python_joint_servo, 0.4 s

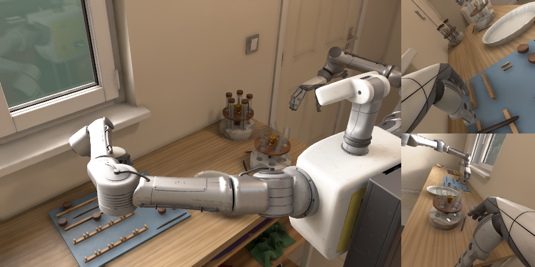R joints 59 84 -49 93 142 -76 -46, 559 -366 1025, -24 28 -93, 35 92 18, 104, tips 9 -10 133, 25 112 135, 6 113 135, -11 113 131. L joints 64 80 -63 80 127 -66 -69, 648 465 936, 7 1 -100, -27 96 -1, 6, tips 17 -34 122, 19 -67 124, 7 -47 80, -10 -44 72. Torso joints 669. Base. Camera -424 741 1799, 73 -42 -54, -51 -86 -1
right.servo_j([1.035, 1.474, -0.863, 1.618, 2.481, -1.319, -0.797])
right.gripper.move(0.104)
right.move_thumb(0.009, -0.010, 0.133)
right.move_index(0.025, 0.112, 0.135)
right.move_middle(0.006, 0.113, 0.135)
right.move_ring(-0.011, 0.113, 0.131)
left.servo_j([1.109, 1.392, -1.094, 1.405, 2.218, -1.158, -1.198])
left.gripper.move(0.006)
left.move_thumb(0.017, -0.034, 0.122)
left.move_index(0.019, -0.067, 0.124)
left.move_middle(0.007, -0.047, 0.080)
left.move_ring(-0.010, -0.044, 0.072)
torso.move(0.669)
base.move(0.000, 0.000, 0.000)

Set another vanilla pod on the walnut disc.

right.servo_j([1.034, 1.477, -0.862, 1.620, 2.482, -1.319, -0.797])
right.move_middle(0.007, 0.113, 0.135)
left.servo_j([1.087, 1.261, -1.065, 1.068, 2.222, -1.360, -1.378])
left.move_thumb(0.017, -0.035, 0.122)
left.move_index(0.019, -0.067, 0.123)
